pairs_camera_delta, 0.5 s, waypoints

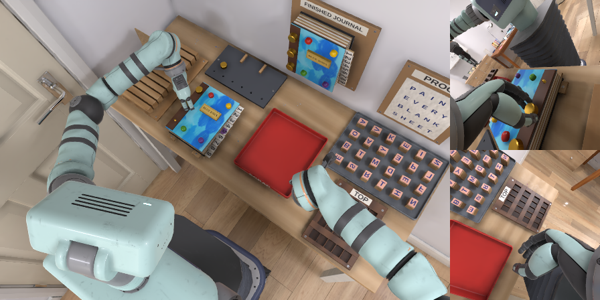R 176 94 871, -30 -28 91, 48 79 39, 19, tips 12 24 104, 20 55 105, 5 56 105. L -122 -150 1119, 12 36 92, -42 -82 38, 19, tips 13 -22 105, 20 -54 106, 5 -54 106. Base. Camera 1029, -12 -36 -92

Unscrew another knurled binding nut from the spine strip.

R: position x=-1 y=+0 z=+0 rotation rx=+0.1 ry=+0.0 rz=+0.0 grip=+1 thumb thumb_x=+0 thumb_y=+0 thumb_z=+0 index index_x=+0 index_y=+1 index_z=+0 middle middle_x=+0 middle_y=+0 middle_z=+0 | L: position x=-1 y=+1 z=+0 rotation rx=+0.3 ry=-0.3 rz=+0.1 grip=-18 thumb thumb_x=+1 thumb_y=-22 thumb_z=-8 index index_x=-2 index_y=+12 index_z=-4 middle middle_x=+0 middle_y=+10 middle_z=-5 | base forward=+0 left=+0 turn_left=+0.0
